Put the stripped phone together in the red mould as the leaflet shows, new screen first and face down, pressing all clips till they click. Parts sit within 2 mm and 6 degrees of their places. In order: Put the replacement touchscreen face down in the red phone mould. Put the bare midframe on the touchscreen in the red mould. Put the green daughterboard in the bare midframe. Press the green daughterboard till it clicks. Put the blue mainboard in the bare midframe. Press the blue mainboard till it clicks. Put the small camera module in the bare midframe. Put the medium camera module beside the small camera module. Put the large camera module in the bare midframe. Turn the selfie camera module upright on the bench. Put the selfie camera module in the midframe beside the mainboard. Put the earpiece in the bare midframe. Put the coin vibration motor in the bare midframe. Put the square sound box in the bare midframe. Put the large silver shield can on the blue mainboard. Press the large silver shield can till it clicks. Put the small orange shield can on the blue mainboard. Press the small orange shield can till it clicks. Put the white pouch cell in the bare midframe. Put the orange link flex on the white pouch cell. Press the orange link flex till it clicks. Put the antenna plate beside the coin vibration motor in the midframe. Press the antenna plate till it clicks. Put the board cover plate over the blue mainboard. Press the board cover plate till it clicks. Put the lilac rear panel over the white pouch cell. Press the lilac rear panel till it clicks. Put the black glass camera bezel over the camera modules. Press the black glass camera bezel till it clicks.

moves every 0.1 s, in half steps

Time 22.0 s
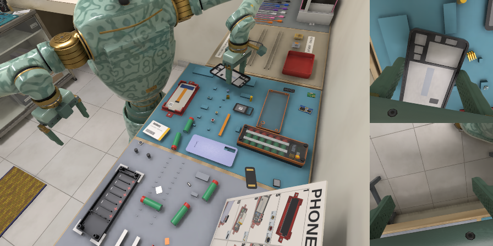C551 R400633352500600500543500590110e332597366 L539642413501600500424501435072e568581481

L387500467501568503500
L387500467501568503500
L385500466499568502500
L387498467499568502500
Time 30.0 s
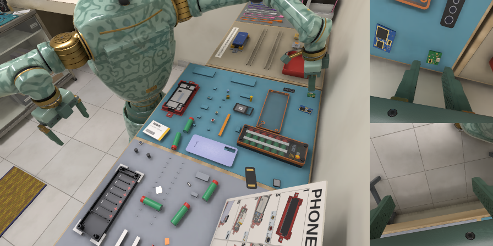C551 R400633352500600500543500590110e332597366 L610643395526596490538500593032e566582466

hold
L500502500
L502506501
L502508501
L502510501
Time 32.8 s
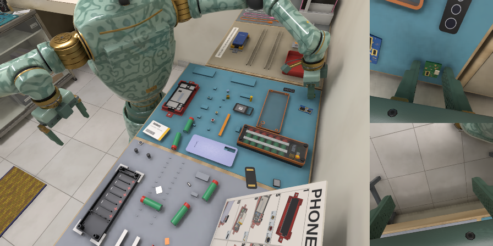C551 R400633352500600500543500590110e332597366 L613654395526596489538500592032e567588464

L499500502500502500497
hold
L499500502500500500497
hold
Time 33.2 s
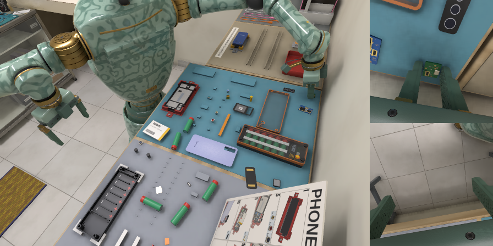C551 R400633352500600500543500590110e332597366 L613654395526596489539500592026e567588465

L499500502500500500497
hold
L500500500500500500497
hold
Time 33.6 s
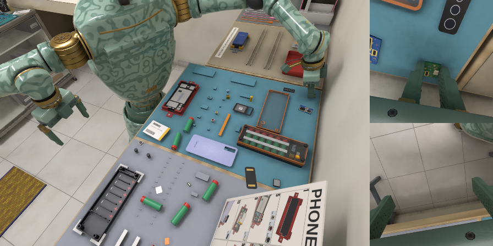C551 R400633352500600500543500590110e332597366 L613654395526596489539500592021e567588465

hold
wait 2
Le496486495
Le491472491
Le489468486
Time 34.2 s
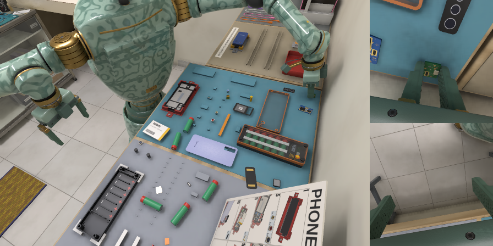C551 R400633352500600500543500590110e332597366 L613654395526596489539500592021e566585464

Le488468485
Le488472483
L499498502e489476490
Le494486495
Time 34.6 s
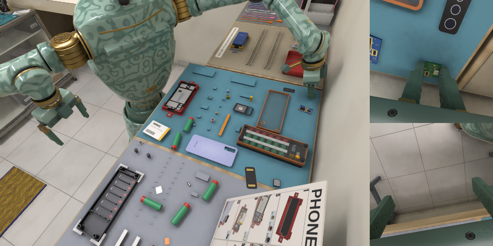C551 R400633352500600500543500590110e332597366 L612654395526596489538500592021e564579461

hold
hold
hold
L498484499
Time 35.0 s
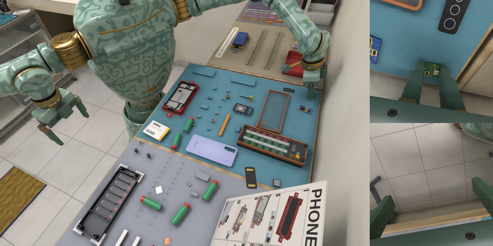C551 R400633352500600500543500590110e332597366 L613653395526596489538500592021e563579460

L496470503e503496517
L484466510e508496533
L472468519e510492543
L466462519e509490545
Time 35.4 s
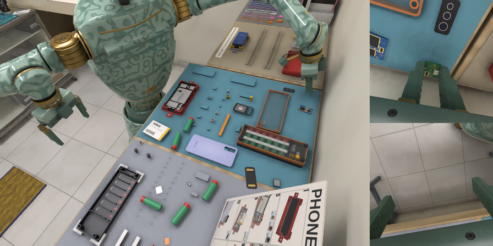C551 R400633352500600500543500590110e332597366 L609648397526596489539500592021e565577466

L458460517e509496540
L432474515502500501500e509502540
L406488513504502502500e510510539
L393496513503502504500e505506530
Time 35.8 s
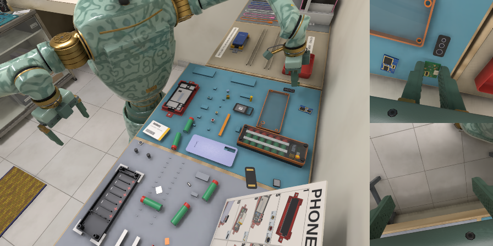C551 R400633352500600500543500590110e332597366 L593642401526596490540499592021e566577475

L388500513503502504500e500494518
L385502514503502504500
L385500514504502505500
L385500515
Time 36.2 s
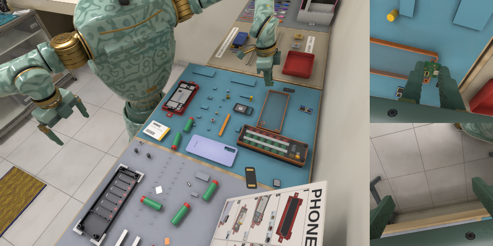C551 R400633352500600500543500590110e332597366 L569642404524597492541498591021e566575478

L384502513504500506500
L384502513504502506500
L383502514504502506500
L381502514504502505500
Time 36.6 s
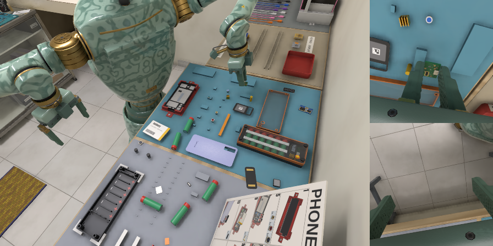C551 R400633352500600500543500590110e332597366 L548642406522597493542497591021e563569474

L381502514504502505500
L383500514504502506500
L383502514504502506500
L383502514506502505500
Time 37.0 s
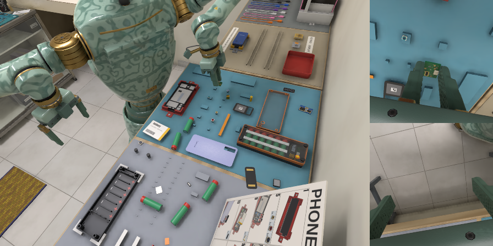C551 R400633352500600500543500590110e332597366 L521642410520598496543495590021e556561462

L381502514506500505500
L381500514504500506500e432456432
L385502515504502506500e425458435
L396504515e430472440
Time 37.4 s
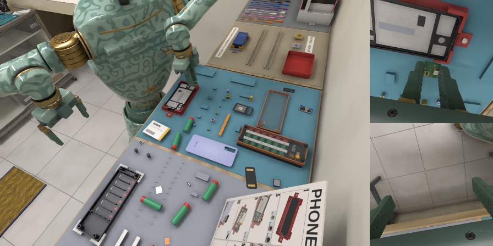C551 R400633352500600500543500590110e332597366 L500642412518598498544494590021e542552448

L410510513504502505500
L437520509
L466526505
L486518502
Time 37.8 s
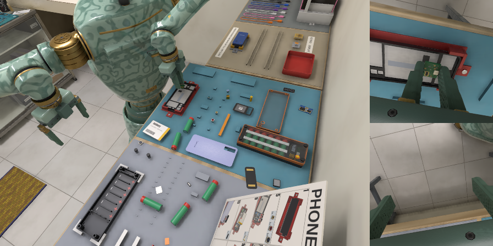C551 R400633352500600500543500590110e332597366 L487646414517599500544493589021e532551438

hold
hold
L499500502
B500501500
B496506500
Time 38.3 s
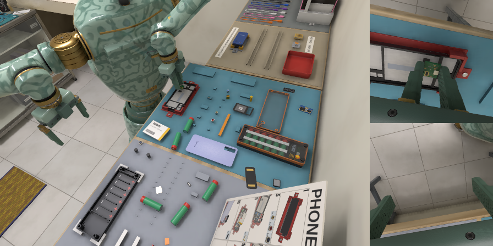C551 R400633352500600500543500590110e332597366 L487647414516599500544493589021e532552438

B492514500
B489519500
B491515500
hold
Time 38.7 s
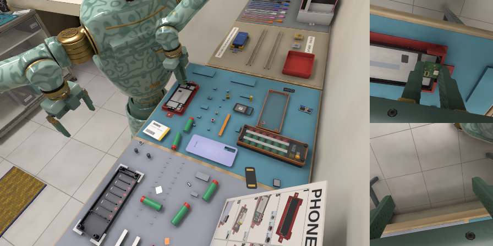C551 R404633360500600500543500590110e335597372 L490646421516599500544493589021e535552444

hold
hold
hold
hold
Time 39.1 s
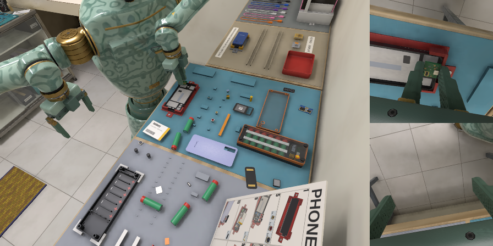C551 R403633359500600500543500590110e335597372 L490647421516599500544493589021e535552444

hold
hold
L501508498
L502516496500498500500
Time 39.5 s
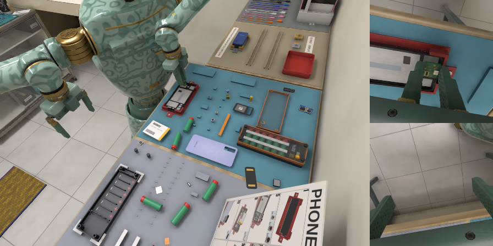C551 R403633359500600500543500590110e335597372 L490648420516599500544493589021e535552444

L499516497
L498512499
L500506500
L502502501500500500503
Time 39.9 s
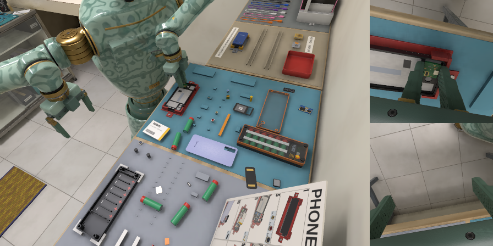C551 R403633359500600500543500590110e335597372 L490650420516599500543493590021e535554442

hold
hold
hold
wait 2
L499496497498500508500
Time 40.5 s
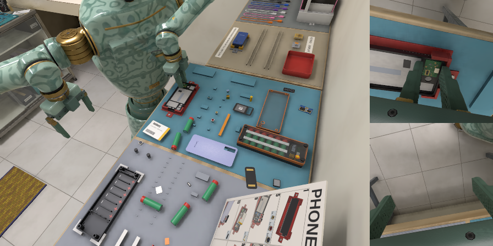C551 R403633359500600500543500590110e335597372 L490650420516599500544493590024e535554442

L499492493498498517500
L499494493500498522500
L499498493501500521500
L500498496500500513500
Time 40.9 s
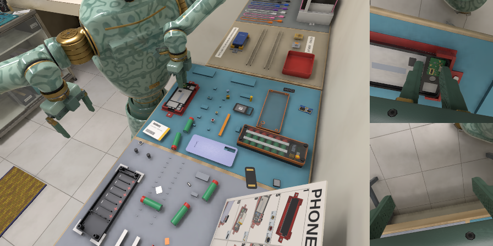C551 R403633359500600500543500590110e335597372 L490649418501600500543499590024e544558446

hold
hold
L499500502500500500475
hold
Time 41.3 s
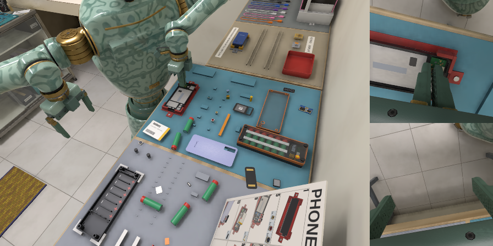C551 R403633359500600500543500590110e335597372 L490649418500600500543500590004e545559447

hold
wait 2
L497506501
L497514501
L499516502
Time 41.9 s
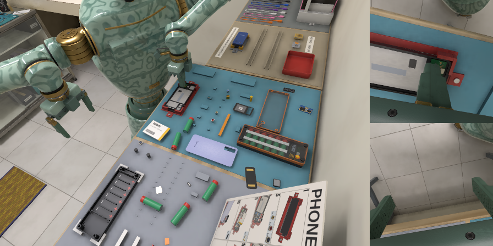C551 R403633359500600500543500590110e335597372 L489650418500600500543500590000e545560446

L500514500
L500514500
L500518500
L502518501
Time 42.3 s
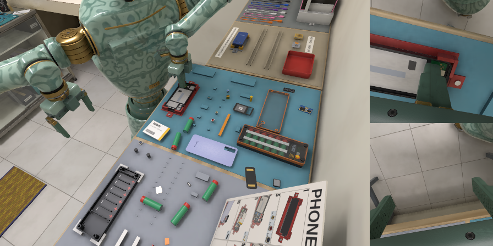C551 R403633359500600500543500590110e335597372 L489651418500600500543500590000e545560446

hold
hold
L502492501
L505468498500500500538
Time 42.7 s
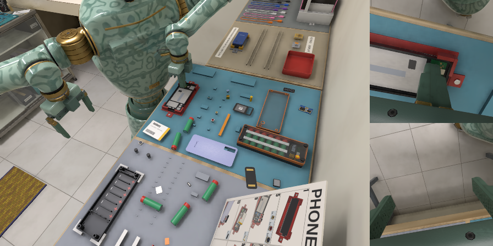C551 R403633359500600500543500590110e335597372 L490651418500600500543500590000e545560446

L524450492499500497500
L551452483498502495500
L582470472496502494500
L605490461496502494500e550524548
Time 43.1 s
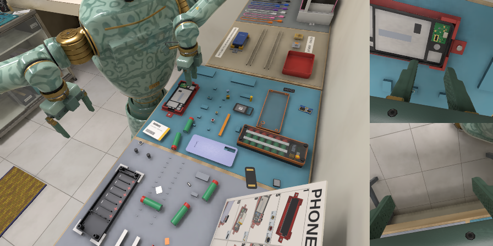C551 R403633359500600500543500590110e335597373 L502642413503600498544500590038e550557455

L615498460497502492500e545534539
L617500461496504489500
L615500460496504489500
L615500460496502491500
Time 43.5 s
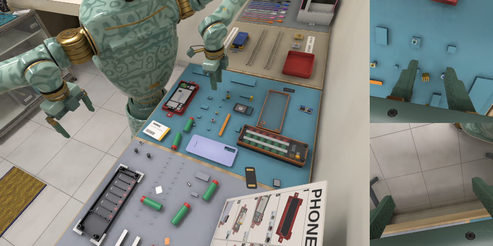C551 R403633359500600500543500590110e335597373 L523642406507600496547500588038e558564463

L617500459496502491500
L617500461496504491500
L615500460496504491500
L616498458496504491500
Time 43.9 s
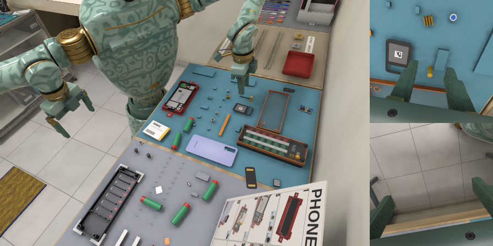C551 R403633359500600500543500590110e335597373 L550642396513599493549500587038e563570467

L616498458496502489500
L615498460495502488500
L613500459494504490500
L613500459495504493500
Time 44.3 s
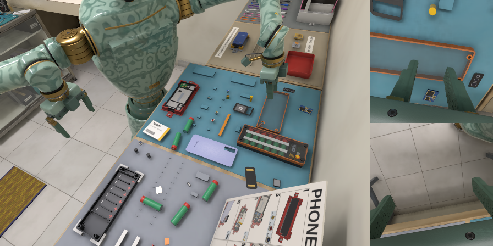C551 R403633359500600500543500590110e335597373 L575642387518598489551500586038e565577464

L611500458496502491500
L605500461496502491500
L581504469495502493500
L556510479496502494500
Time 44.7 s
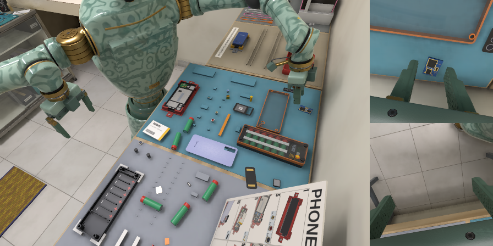C551 R403633359500600500543500590110e335597372 L594643380522597487552500585038e563583457

L529506488
hold
hold
L498500499498500499500
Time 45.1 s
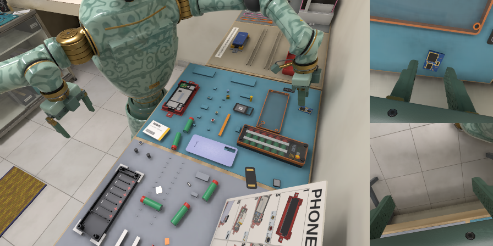C551 R403633359500600500543500590110e335597372 L596643379523596486553499585038e563585455

L500500500
hold
hold
L500502500500502500500
L503508499
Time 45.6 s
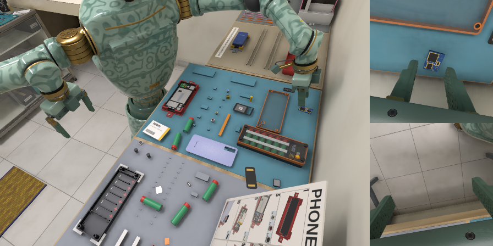C551 R403633359500600500543500590110e335597372 L597644379523596486553500585038e563585455

L504510500500502500500
L504510502500502500500
L504508502500502500500
L502510501500504500500
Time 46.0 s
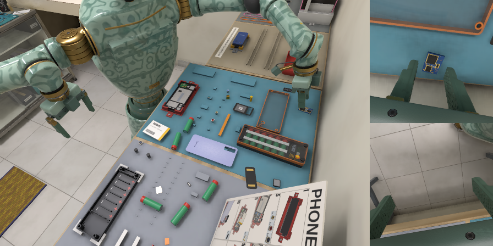C551 R403633359500600500543500590110e335597372 L597646379523596485554500584038e563587455

L503510499
L504510500500502500500
L504510502500502500500
L504510502
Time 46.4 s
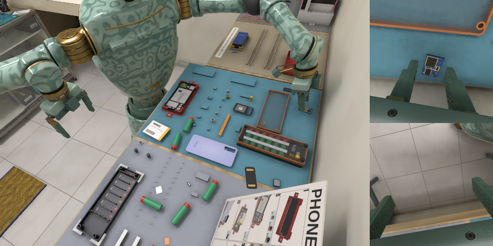C551 R403633359500600500543500590110e335597372 L598649378523596485556500583038e563589455

L504510502500502500500
L503510499500504500500
L503510499
L504510502500502500500
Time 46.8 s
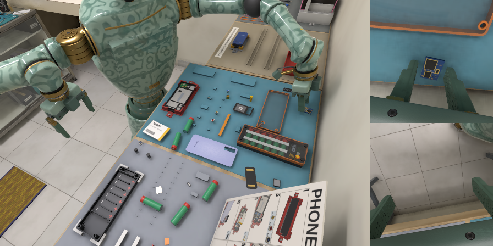C551 R403633359500600500543500590110e335597372 L599651378522596485558500582038e563590454

L504510502498502499500
L504510502498502499500
L502510501500502500500
L500510500
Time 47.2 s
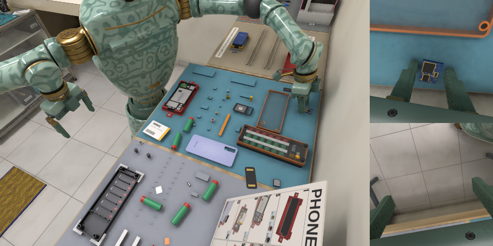C551 R403633359500600500543500590110e335597372 L600653378522596484559500581038e564592455

L498510499
L500498500
hold
hold
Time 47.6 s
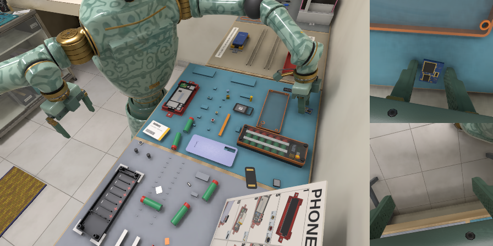C551 R403633359500600500543500590110e335597372 L600653378522596484559500581038e564592454

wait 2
L499500502
hold
L496500503
L496500503500500500497
